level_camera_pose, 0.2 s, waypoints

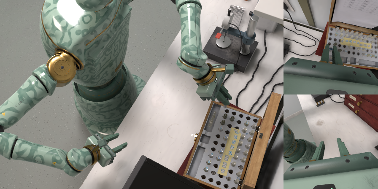R -200 1180 409, 62 57 53, 65 0 -76, 40. L 180 1018 484, 56 79 -27, -44 0 -90, 11. Camera 1301, -9 89 45, 100 10 0
R450795352562557553565500424040 L545755371556579473456500410011

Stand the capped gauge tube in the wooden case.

L547758370556578473456500410000
